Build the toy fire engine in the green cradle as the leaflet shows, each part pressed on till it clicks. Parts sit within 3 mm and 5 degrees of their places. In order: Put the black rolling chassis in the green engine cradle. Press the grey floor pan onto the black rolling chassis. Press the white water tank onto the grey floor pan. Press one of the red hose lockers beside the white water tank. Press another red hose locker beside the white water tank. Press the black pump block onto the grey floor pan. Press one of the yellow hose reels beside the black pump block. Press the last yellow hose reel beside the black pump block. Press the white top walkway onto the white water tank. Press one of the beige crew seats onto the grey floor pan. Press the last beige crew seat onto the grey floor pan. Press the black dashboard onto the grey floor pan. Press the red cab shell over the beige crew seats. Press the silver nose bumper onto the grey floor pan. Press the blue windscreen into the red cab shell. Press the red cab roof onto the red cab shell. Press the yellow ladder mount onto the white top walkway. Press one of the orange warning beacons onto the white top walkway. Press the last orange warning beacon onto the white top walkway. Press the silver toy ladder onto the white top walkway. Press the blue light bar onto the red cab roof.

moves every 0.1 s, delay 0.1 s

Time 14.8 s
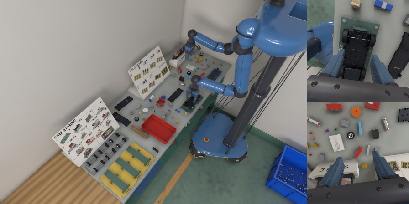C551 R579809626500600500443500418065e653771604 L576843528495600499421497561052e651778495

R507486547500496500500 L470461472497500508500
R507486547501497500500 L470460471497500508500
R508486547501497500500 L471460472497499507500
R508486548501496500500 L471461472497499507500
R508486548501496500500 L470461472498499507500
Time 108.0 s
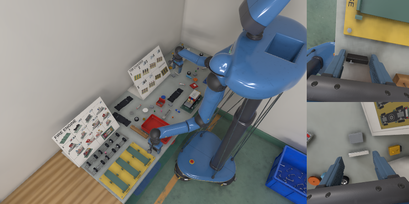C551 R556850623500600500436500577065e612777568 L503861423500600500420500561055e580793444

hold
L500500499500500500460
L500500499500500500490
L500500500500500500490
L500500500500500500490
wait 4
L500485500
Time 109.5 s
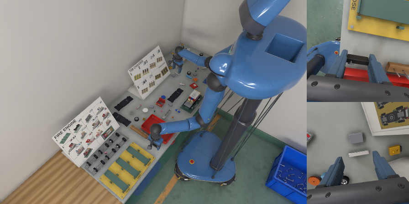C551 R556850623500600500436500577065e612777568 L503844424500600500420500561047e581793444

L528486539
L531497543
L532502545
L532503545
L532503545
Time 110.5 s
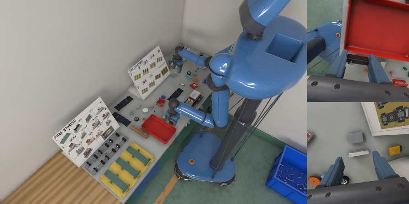C551 R556850623500600500436500577065e612777568 L535838469500600500420500561047e607790434

L532503545
L531503545
L531502545
L532502545
L533503546
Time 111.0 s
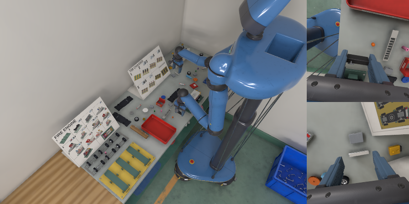C551 R556850623500600500436500577065e612777568 L553840494499600500420500561047e596790427

L532503545
L530503543
L528503540
L521507530
L514510518
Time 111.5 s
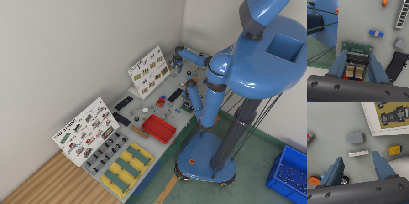C551 R556850623500600500436500577065e612777568 L569841517500600500420500561047e585793439

L507508508
L502502503500500500500
L500500500
hold
hold
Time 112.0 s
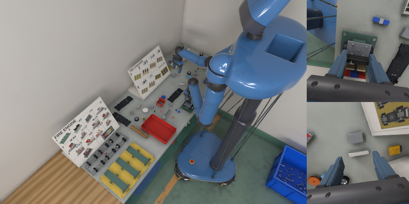C551 R556850623500600500436500577065e612777568 L573844522500600500420500560047e584793443

L500502500
L500505500
L500507500
L500507499
L500507499
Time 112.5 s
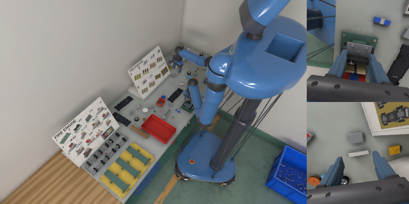C551 R556850623500600500436500577065e612777568 L573847522500600500420500560047e584793443

L500507499
L500507500
L500509500
L500510500
hold
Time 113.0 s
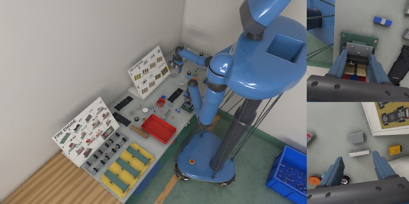C551 R556850623500600500436500577065e612777568 L573848522500600501420500560047e584793443

hold
L500505500
L500501499500500500510
L500500500500500500507
L500499500
hold
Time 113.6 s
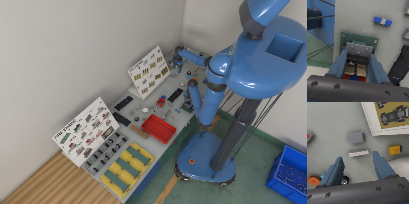C551 R556850623500600500436500577065e612777568 L573848522500600500420500560055e584793443

hold
hold
L500500500
hold
hold
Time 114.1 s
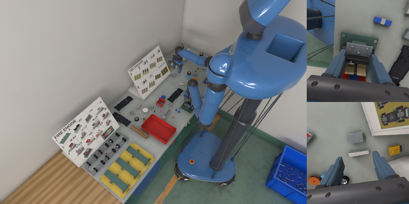C551 R556850623500600500436500577065e612777568 L573848522500600500420500560054e584793443

hold
hold
L500485500
L497472501500500500511
L481475504
L464484507
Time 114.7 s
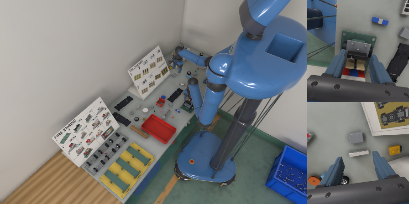C551 R556850623500600500436500577065e612777568 L572842522500600501420500560054e584793444

L453495510499499500500
L449504510
L448507510500499500500
L449507511500499501500
L449507511500498501500
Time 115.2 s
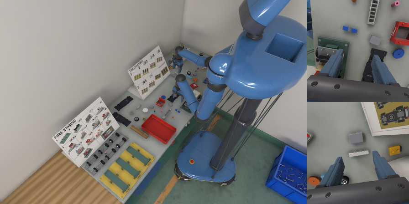C551 R556850623500600500436500577065e612777568 L548839527501600500420501559065e580792455

L449507510
L450508510500499501500
L455509509500499501500
L469512506
L483514504
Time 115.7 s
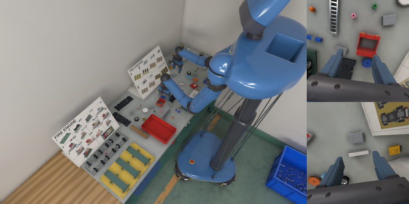C551 R556850623500600500436500577065e612777568 L521844533501600500418501557065e567789468

L493509502
hold
L500500499
hold
L500502500
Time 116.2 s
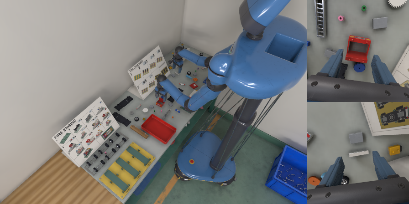C551 R556850623500600500436500577065e612777568 L516848534500600500418500557065e565787471

L500509500
L500517500
L501520499
L501520499
L500518500
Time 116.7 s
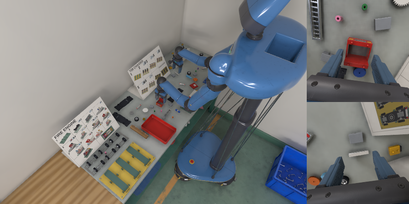C551 R556850623500600500436500577065e612777568 L516854534500600500418500557065e564787471

L500514500501500500460
L500509500501500500460
L500504500500500500460
hold
hold
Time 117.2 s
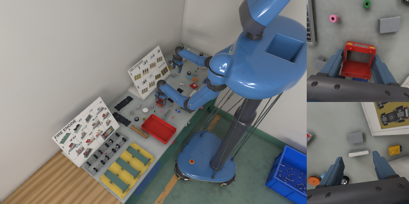C551 R556850623500600500436500577065e612777568 L516861534500600500418500557065e564787471

L500500500500500500490
L500500500500500500490
L500500500500500500490
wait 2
L500486500
L501470500
L502459499
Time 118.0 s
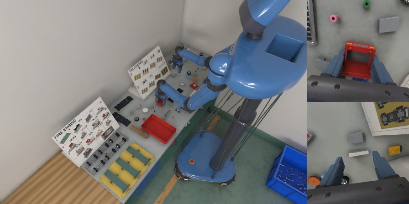C551 R556850623500600500436500577065e612777568 L516859534500600500418500557057e564787471

L506456498
L521463497
L537474495499501500500
L547487493
L551497493500501499500
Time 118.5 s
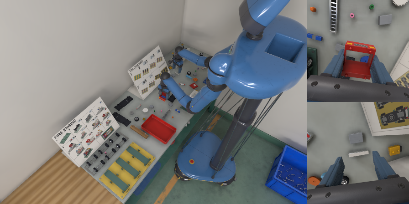C551 R556850623500600500436500577065e612777568 L524839533500600500418500558057e570789467

L552501493500501499500
L552501493
L552501493500501500500
L551501493500502499500
L549501493
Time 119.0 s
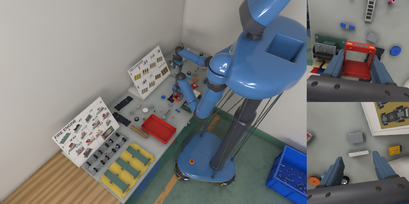C551 R556850623500600500436500577065e612777568 L553838529499600500419499559057e580793455

L546501494500501499500
L537501495
L527501496
L514501498
L504500500
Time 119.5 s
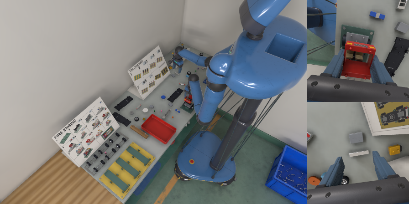C551 R556850623500600500436500577065e612777568 L575838526500600500420500561057e584793448

L500500500500500500500
L500500500
R500501500
R500508500 L500502500
R499516500 L500505500
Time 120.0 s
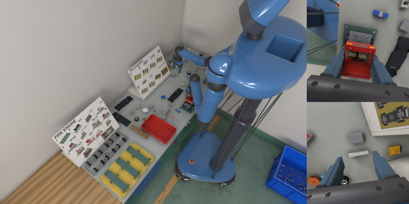C551 R556850623500600500436500577065e612777568 L576838526500600500421500561057e584793447

R499521499 L499511500
R498520500 L499516500
R499517500 L500514499
R500513500500499500460 L501509499
R500507500500499500460 L501507500
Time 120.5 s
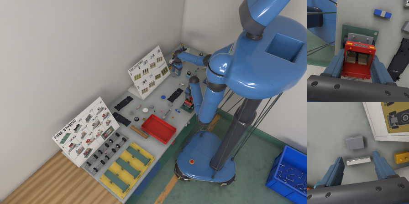C551 R556860623500600500436500577065e609774571 L575845526500600500421500561057e584793447

R500503500500500500460 L500506500
L500506500
L500506499
R500500500500500500490 L500507499
R500500500500500500490 L500510499
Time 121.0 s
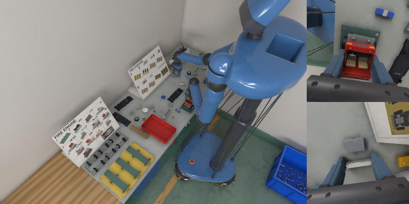C551 R556862623500600500436500577058e608773572 L575847526500600500421500561057e584793446

R500500500500500500490
hold
hold
hold
hold
L500504500
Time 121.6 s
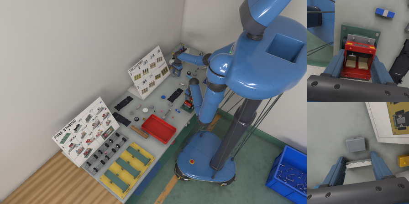C551 R556862623500600500436500577058e608773572 L575848526500600500420500561057e584793446

L500500499500500500510
L500499500500500500507
L500499500
hold
hold
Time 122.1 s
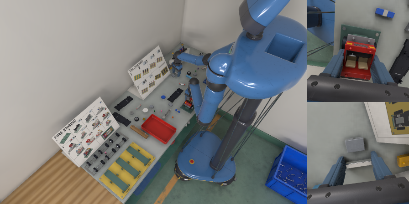C551 R556863623500600500436500577058e608773572 L575848526500600500421500561064e584793446

hold
hold
hold
R500486500 L500485500
R500471500 L499470499500500500460
R501461499 L491462496501500501460
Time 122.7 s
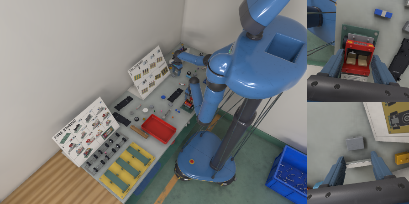C551 R556858623500600500436500577058e609774571 L575843526500600500421500561064e584793446

R501455497 L481459492502500503460
R502458486500499500500 L470463488503500505500
R503466472 L461469485504500506460
R505480459499498499500 L457472484505500507473
R506492452499497499500 L456473484505500508500
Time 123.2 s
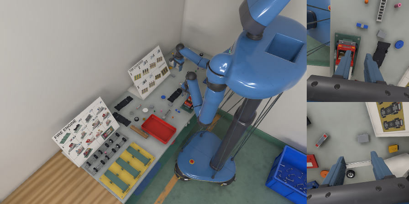C551 R557837615499600501435499576058e615781562 L560823520493599507421490560024e584793444

R506498449500497500500 L456473483504500508500
R506500449500497500500 L456473483504500508500
R507500449499497500500 L456473484505500507500
R507500449499497500500 L455472485505499507500
R506500449499497500500 L455472485505499508500
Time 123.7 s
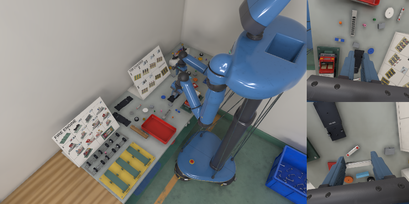C551 R560836587500600500430499572058e626789546 L536808511480597517423474558019e585793444

R506500449499497499500 L456472484505500508500
R506500450499497499500 L458474484504500508500
R506499450500497500500 L461476486504500507500
R506499450500497500500 L469480489503500505500
R506500449499497500500 L477485492502500504500
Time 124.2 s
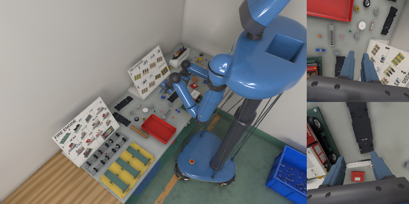C551 R563836559500600501426499568058e637792536 L514794503468591525427460555019e580793449

R506500450499497500500 L488492496501499503500
R506499450499497500500 L496497499
R506499450499497500500
R506500450499497500500
R505502452499497500500
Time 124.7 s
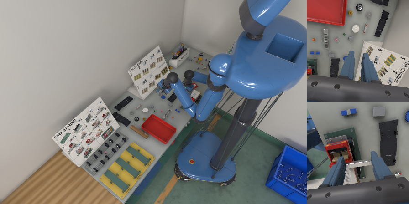C551 R567836531500600501422500563058e644793532 L509791502465590526428457554019e576793451

R504506458499498500500
R503513473499499500500
R501517489
R500512497
hold
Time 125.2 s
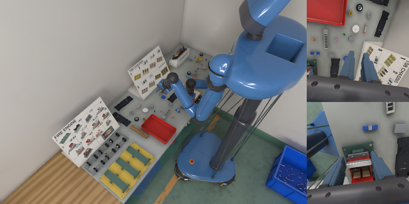C551 R568841516500600500421500561058e646793531 L509791501465590526428457554019e576793451

hold
hold
R500502500
R500506499
R500510500
R500513501
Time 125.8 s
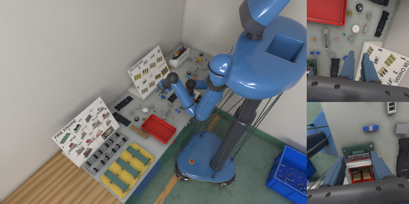C551 R568843516500600500421500561058e646793531 L509791502465590526428457554019e576793451

R500513501
R501511500
R500507500
R500505500
R500505500
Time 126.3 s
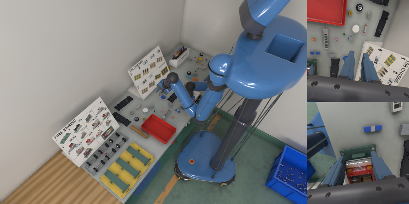C551 R568849516500600500421500561058e647793531 L509791502465590526428457554019e576793451

R500507500
hold
hold
hold
R500503500
R500500500500500501510
